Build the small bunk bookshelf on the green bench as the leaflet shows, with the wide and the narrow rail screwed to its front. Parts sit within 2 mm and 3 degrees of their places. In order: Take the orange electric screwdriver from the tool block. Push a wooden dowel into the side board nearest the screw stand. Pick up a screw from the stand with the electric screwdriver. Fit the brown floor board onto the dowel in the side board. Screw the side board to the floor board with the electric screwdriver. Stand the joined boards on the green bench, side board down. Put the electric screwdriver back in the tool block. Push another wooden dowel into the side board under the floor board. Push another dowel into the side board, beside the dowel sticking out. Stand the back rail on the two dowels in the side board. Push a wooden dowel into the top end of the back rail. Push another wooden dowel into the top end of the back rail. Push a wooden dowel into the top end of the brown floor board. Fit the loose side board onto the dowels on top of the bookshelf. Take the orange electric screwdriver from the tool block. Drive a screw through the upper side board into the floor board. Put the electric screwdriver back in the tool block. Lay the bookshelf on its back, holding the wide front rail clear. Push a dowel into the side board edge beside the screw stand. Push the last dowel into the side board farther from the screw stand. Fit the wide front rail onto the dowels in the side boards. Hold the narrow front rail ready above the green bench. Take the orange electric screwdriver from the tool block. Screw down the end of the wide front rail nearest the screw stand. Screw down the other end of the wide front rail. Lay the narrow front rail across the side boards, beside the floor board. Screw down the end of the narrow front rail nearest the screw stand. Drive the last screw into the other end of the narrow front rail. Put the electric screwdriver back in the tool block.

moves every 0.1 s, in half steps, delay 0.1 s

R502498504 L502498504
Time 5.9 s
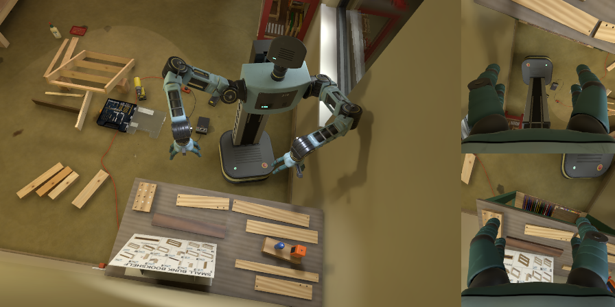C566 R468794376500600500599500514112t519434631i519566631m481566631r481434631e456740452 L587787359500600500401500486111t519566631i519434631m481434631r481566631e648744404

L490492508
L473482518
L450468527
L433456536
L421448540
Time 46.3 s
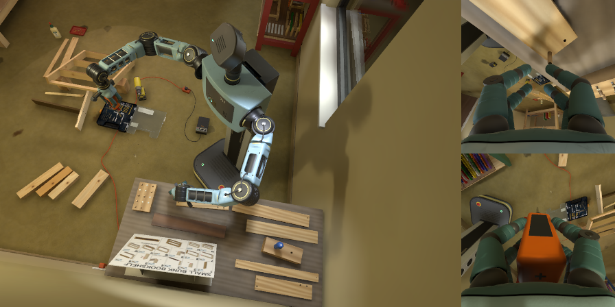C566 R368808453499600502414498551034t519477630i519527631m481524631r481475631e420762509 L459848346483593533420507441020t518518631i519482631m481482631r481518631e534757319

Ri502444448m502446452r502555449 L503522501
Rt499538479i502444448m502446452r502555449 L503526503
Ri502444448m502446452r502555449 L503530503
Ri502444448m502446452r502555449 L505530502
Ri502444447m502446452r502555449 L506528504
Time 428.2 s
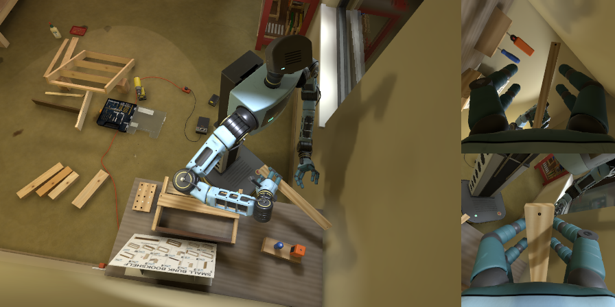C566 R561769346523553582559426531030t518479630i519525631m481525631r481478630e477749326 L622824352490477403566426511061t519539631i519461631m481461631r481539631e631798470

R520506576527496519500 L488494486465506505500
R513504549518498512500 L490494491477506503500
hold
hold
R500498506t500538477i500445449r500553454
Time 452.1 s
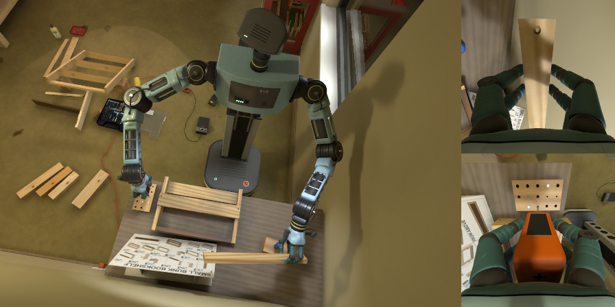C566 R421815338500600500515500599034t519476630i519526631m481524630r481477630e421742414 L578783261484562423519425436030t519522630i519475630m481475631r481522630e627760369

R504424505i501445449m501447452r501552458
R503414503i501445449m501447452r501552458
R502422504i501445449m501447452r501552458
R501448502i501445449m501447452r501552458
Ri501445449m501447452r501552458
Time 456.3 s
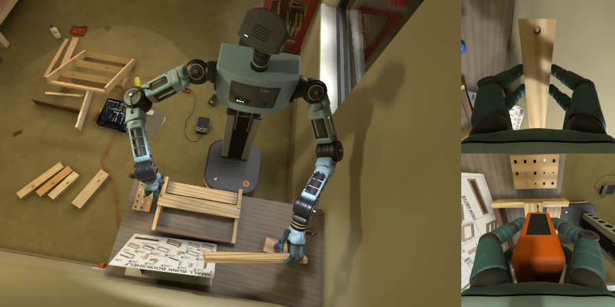C566 R437803337501600501516499599034t519475630i519526631m481523630r481477630e422742412 L578783262483561423519425437030t519522630i519475630m481475631r481522630e627760369

Ri501446448m501447452r502552458
Ri501446448m501447452r502552458
Ri501446448m501447452r502552458
Ri501446449m502447452r502552458
Ri501446449m502447452r502552458
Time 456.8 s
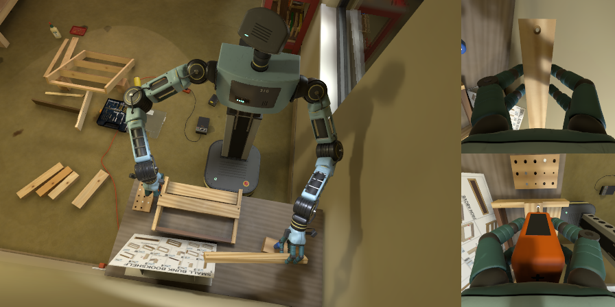C566 R437803337501600501515499599034t519475630i519525630m481523630r481477630e422742412 L578783261483561423519425437030t519522630i519475630m481475631r481522630e627760369

Ri501446449m502447452r502552458
Ri501446449m502447452r502552458
Ri501446449m502447452r502552458
R502508504i501446449m502447452r502552458
R502512504i501446449m502447452r502552458
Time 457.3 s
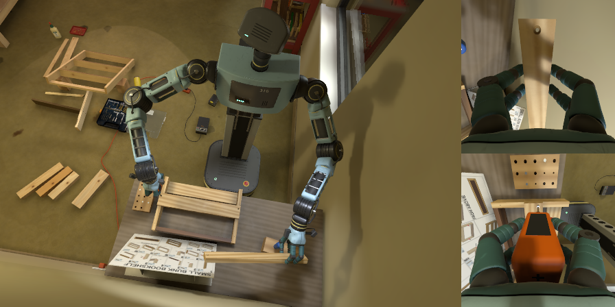C566 R437804337501600501515499599034t519475630i519525630m481523630r481477630e422742412 L578783261483561423519425437030t519522630i519475630m481475631r481522630e627760369

R502518504i501446449m502447452r502552458
R499522503i501446449m502447452r502552458
R499524503i501446449m502447452r502552458
R499526503502500499500t500541474i500445454m500447454r500553455
hold
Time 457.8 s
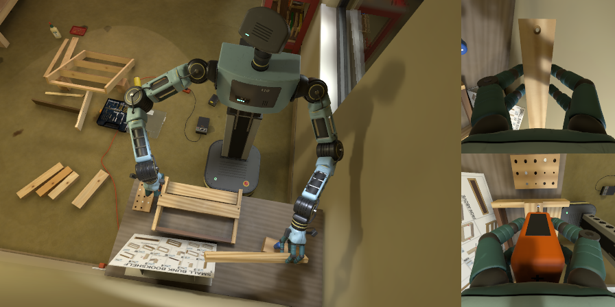C566 R438804337500600500515500599034t519475630i519525630m481523630r481477630e422742411 L579783262483561423519425437030t519522630i519475630m481475631r481522630e627760369

R497528503
hold
hold
R497528503
hold
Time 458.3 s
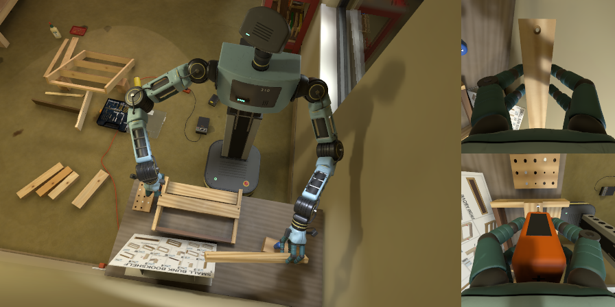C566 R438804337500600501515499599034t520476629i519526630m481523630r481477630e422743411 L579783262483561423519425437030t519522630i519475630m481475631r481522630e627760369

R497528503
hold
R495528504
R495528504
R495528504
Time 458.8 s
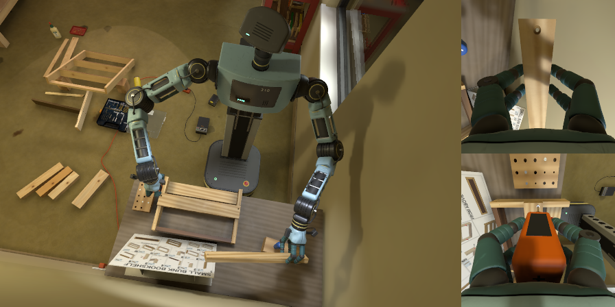C566 R438805337500600501514499599034t520476629i519526630m481523630r481478630e423743411 L579783262483561423519425437030t519522630i519475630m481475631r481522630e627760369

R495528504
hold
R495528504
R497528503
R497528503
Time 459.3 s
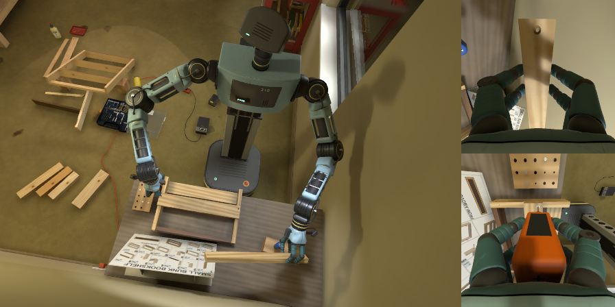C566 R438806337500600501514499599034t520476629i519526630m481523630r481478630e423743411 L579783262483561423519425437030t519522630i519475630m481475631r481522630e627760369

R495528504
R495528504
R495528504
R495528504
R495528504
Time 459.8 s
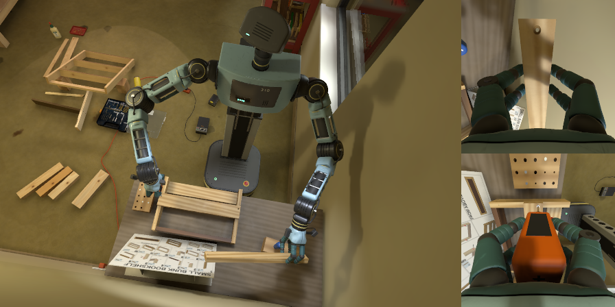C566 R438806337500600501514499599034t520476629i519526630m481523630r481478630e423743410 L579783262483561423519425437030t519522630i519475630m481475631r481522630e627760369

R495528504
R495528504
R495528504
R495528504
R495528504
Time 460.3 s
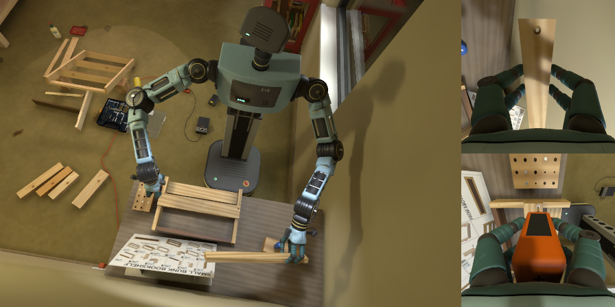C566 R438806337500600501514499599034t520476629i519526630m481523630r481478630e423743410 L579783262483561423519425437030t519522630i519475630m481475631r481522630e627760369

R495528504
R495528504
hold
R495528504
hold
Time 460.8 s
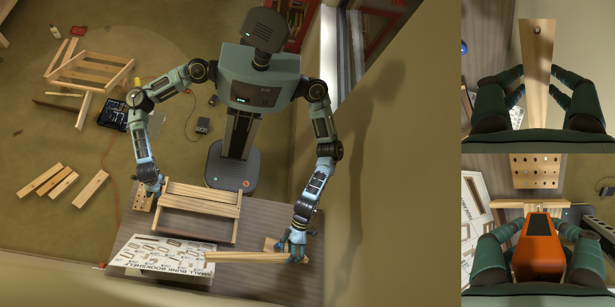C566 R438807337500600501514499599034t520476629i519526630m481523630r481478630e423743410 L579783262483561423519425437030t519522630i519475630m481475631r481522630e627760369

R496528506
R498528505
R495528504
R495528504
R495528504
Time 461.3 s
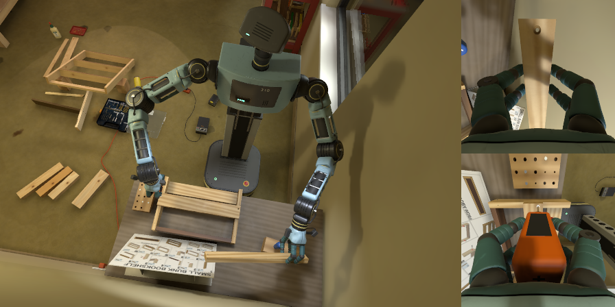C566 R438807337500600501514499599034t520476629i519526630m481523630r481478630e423744410 L579783262483561423519425437030t519522630i519475630m481475631r481522630e627760369

hold
R495530504
hold
hold
Rt499538478m500463466r500543462
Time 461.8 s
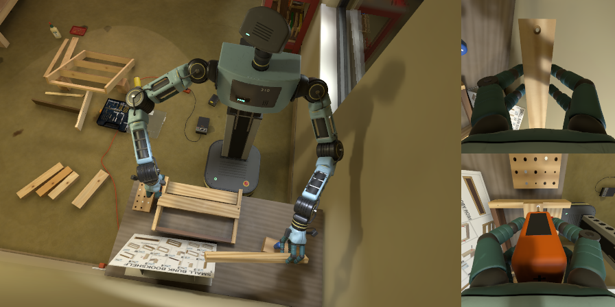C566 R438808336500600501514499599035t520478627i519529630m481502622r481487627e423744411 L579783262483561423519425437030t519522630i519475630m481475631r481522630e627760369

R499526507t498537479m500472475r500542463
R499528507
hold
hold
R496530506
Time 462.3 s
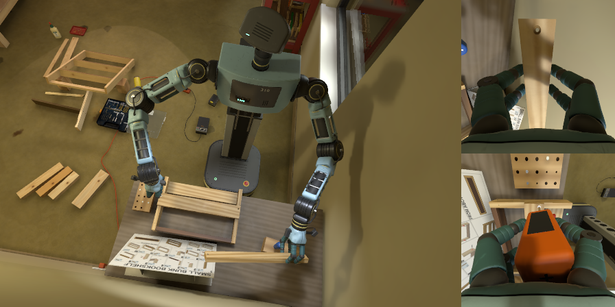C566 R438808336500600500513500599035t518478627i519529630m481501622r481488627e423744411 L579783262483561423519425437030t519522630i519475630m481475631r481522630e627760369

hold
hold
R492502507503508497500
R485478510505508496500
R460462518505508496500
R435456531506508498500
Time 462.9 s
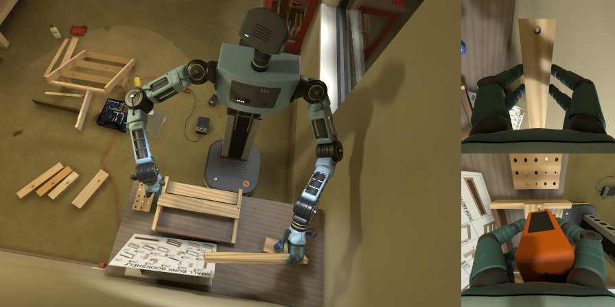C566 R436806337501600502515498599035t518479628i519529630m481500622r481488627e422742412 L578784261483561423519425436030t519522630i519475630m481475631r481522630e627760369

R413476542
R400506547500502500500
R392530548
R393540544
R417548534
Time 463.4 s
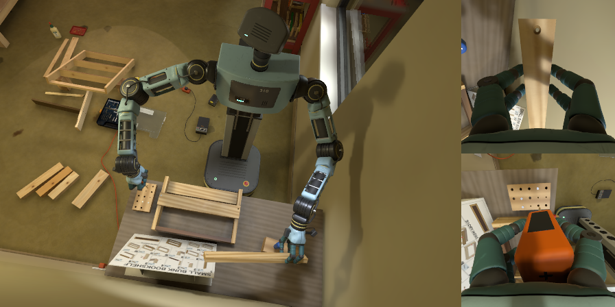C566 R414808346502600502517497598035t518479628i519529631m481500622r481488627e418738420 L578783262483561423519425437030t519522630i519475630m481475631r481522630e627760369

R444550523
R474536515
hold
R502502506499500503500
hold
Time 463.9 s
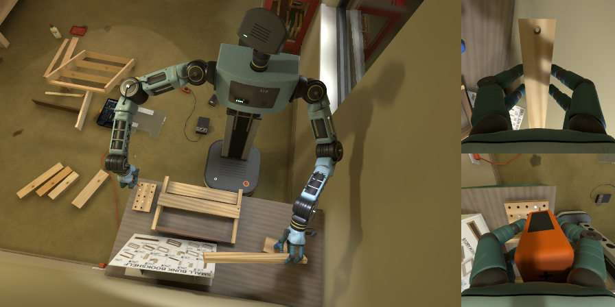C566 R407815349502600502517498598035t518479628i519529631m481500622r481488627e418739421 L578783261483561423519425437030t519522630i519475630m481475631r481522630e627760369

hold
hold
hold
R511496489499500507500
R516496481498500512500
R516496481
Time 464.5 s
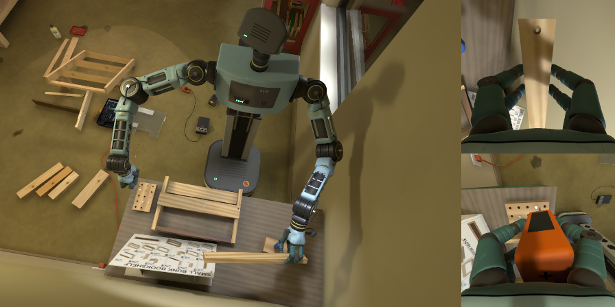C566 R408815347499600501517499598035t518479628i519529631m481500622r481488627e418740420 L578783261483561423519425437030t519522630i519475630m481475631r481522630e627760369

hold
hold
Li500555448m500555446
hold
hold
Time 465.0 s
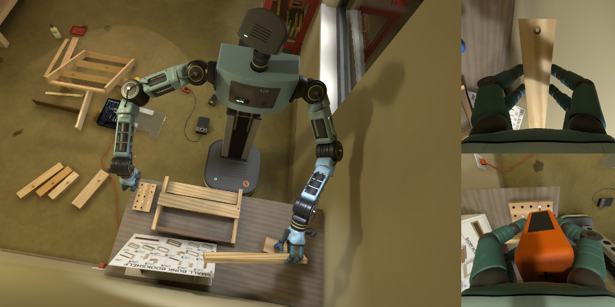C566 R408815346497600501517499598035t518479628i519529631m481500622r481488627e419740419 L578783261483561423519425437030t519522630i519475630m481475631r481522630e627760369

R503502503
R503512503
R503518503
R502518504
R502512504
hold
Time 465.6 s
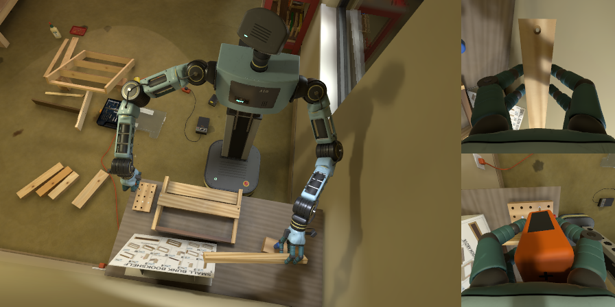C566 R408818346497600501517499598035t519479628i519529631m481500622r481488627e419741419 L578783261483561423519425437030t519522630i519475630m481475631r481522630e627760369

hold
hold
hold
hold
hold
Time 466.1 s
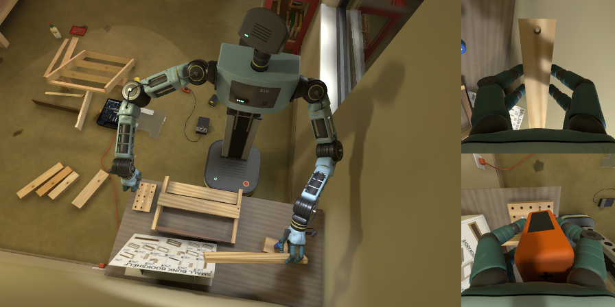C566 R408818346496600501517499598035t519479628i519529631m481500622r481488627e419741419 L578783261483561423519425437030t519522630i519475630m481475631r481522630e627760369

hold
R502496504
R502486504
R501472502
R501458502
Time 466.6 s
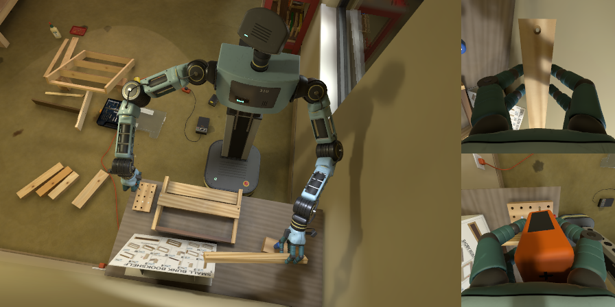C566 R408817346497600501517499598035t519479628i519530631m481500622r481488627e419741419 L578783261483561423519425437030t519522630i519475630m481475631r481522630e627760369

R503442503
R506430504
R505416502
R505416502
R502436504
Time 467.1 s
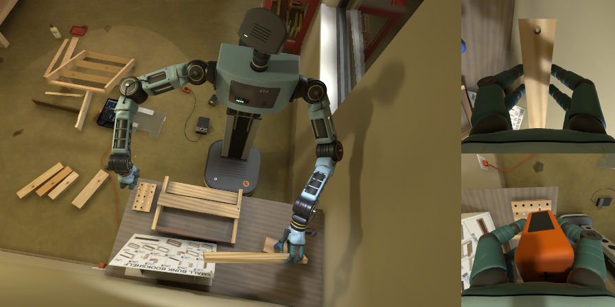C566 R409802346497600501518500598035t519479628i519530631m481500622r481488627e417736421 L578783261483561423519425437030t519522630i519475630m481475631r481522630e627760369

hold
hold
R503494501
hold
hold
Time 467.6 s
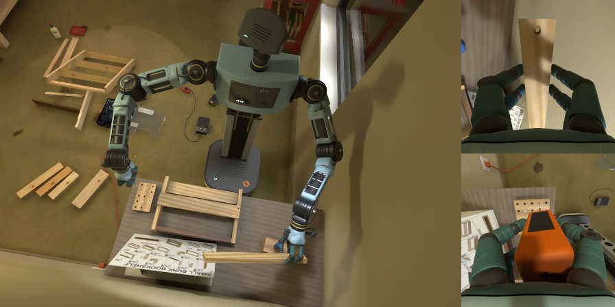C566 R408799346497600501517499598035t519479628i519530631m481500622r481488627e417735422 L578783261483561423519425437030t519522630i519475630m481475631r481522630e627760369

R533492502
R567486501
R602482497499500498500
R623478493
R634478489500500496500
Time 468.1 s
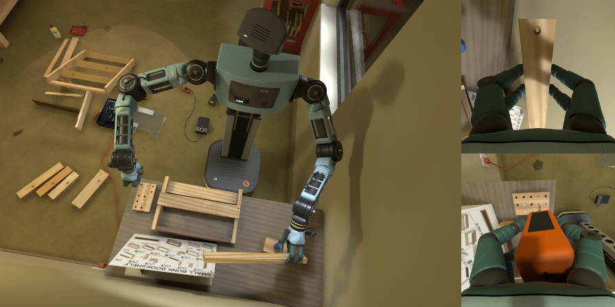C566 R420797345497600501517500598035t519479628i519530631m481500622r481488627e417735421 L578783261484561423519425437030t519522630i519475630m481475631r481522630e627760369

R639480487
R640484484
R640486482501498497500
R638486479
R639488476
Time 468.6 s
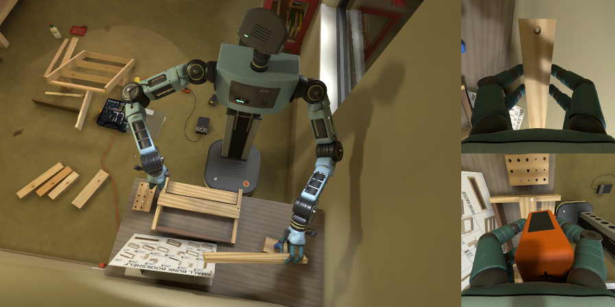C566 R449794341499600501517499599035t519479628i519530631m481500622r481488627e422741411 L578783261484561423519425437030t519522630i519475630m481475631r481522630e627760369

R638490474
R638492474
R636492473
R635492471
R635492471
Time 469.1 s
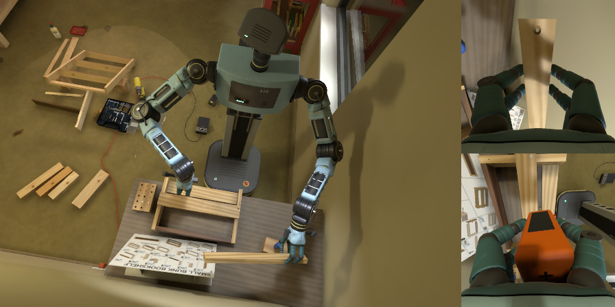C566 R478793335499600502517498599035t519479628i519530631m481500622r481488627e435748393 L578783261484561423519425437030t519522630i519475630m481475631r481522630e627760369

R635494471498498501500
R635494471
R635496471
R635496471498500501500
R635494471
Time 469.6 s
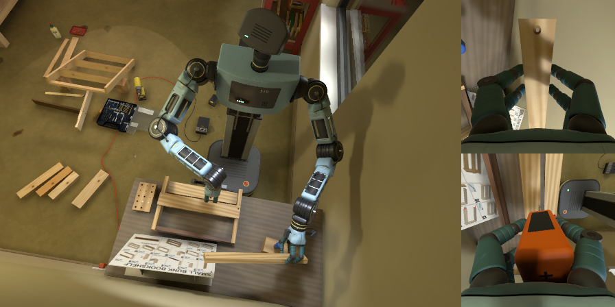C566 R507792327498600502516498599035t519479628i519530631m481500622r481488627e456749378 L578783261483561423519425437030t519522630i519475630m481475631r481522630e627760369

R634496474499498503500
R630498475499498503500
R606512481
R577522488498500501500
R539522495
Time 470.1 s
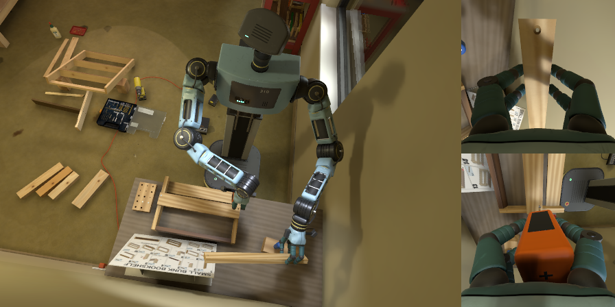C566 R536794321496600502515499599035t519479628i519530631m481500622r481488627e480746371 L579784261483561423519425437030t519522630i519475630m481475631r481522630e627760369

hold
R499502503
hold
hold
hold
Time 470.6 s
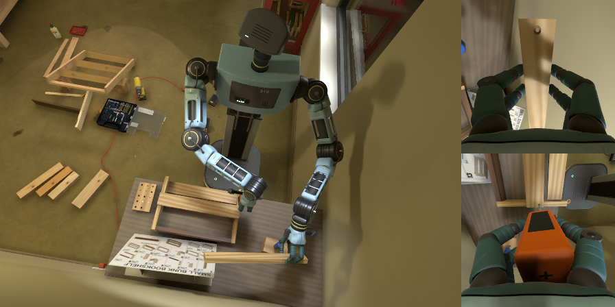C566 R538796321496600501515499599035t519479628i519530631m481500622r481488627e483746371 L578783261483561423519425437030t519522630i519475630m481475631r481522630e627760369

hold
hold
R493498505
hold
hold
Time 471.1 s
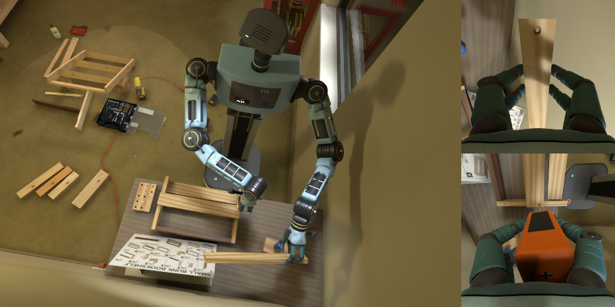C566 R538796321496600501515499599035t519479628i519530631m481500622r481488627e482746371 L579783261483561423519425437030t519522630i519475630m481475631r481522630e627760369

R497498503
hold
hold
hold
R497504503
R497512503
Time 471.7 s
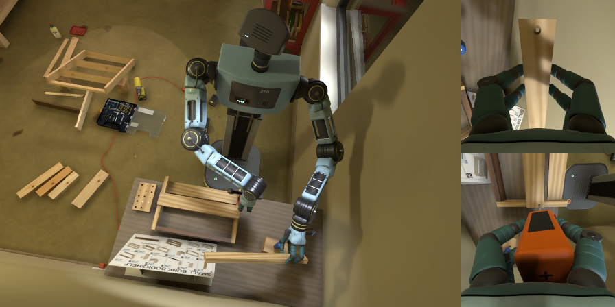C566 R538796321496600501515499599035t519479628i519530631m481500622r481488627e482746371 L579783261483561423519425437030t519522630i519475630m481475631r481522630e627760369

R497518503
R499518503
R499512503
Rm500474475
hold
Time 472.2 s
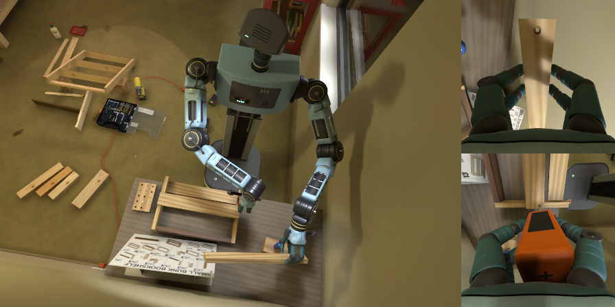C566 R538800320496600501515499599035t519479628i519530631m481500622r481488627e483747371 L579783261483561423519425437030t519522630i519475630m481475631r481522630e627760369

hold
R497506503
R497514503
R497520503
R498520505
